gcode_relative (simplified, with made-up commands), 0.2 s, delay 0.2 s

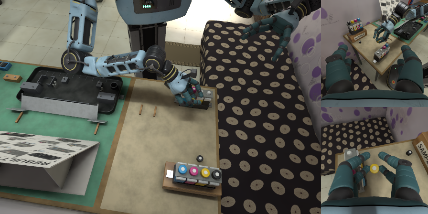R 484 44 134, 45 60 -66, 80 -60 0, 17, tips 19 -16 131, 19 16 131, -19 18 131, -19 -18 132. L 421 279 290, 32 -85 -41, -94 -35 1, 112, tips 19 66 131, 19 -66 131, -19 -66 131, -19 66 131. Base. Camera 785 -204 679, -48 17 -86, 29 96 3

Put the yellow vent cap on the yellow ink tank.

T1 G91 G1 X-12.6 Y16.0 Z-5.8 A-0.1 B-0.3 C-0.5 S17.0
T1 M100 (ring) 0.0 0.9 -0.8
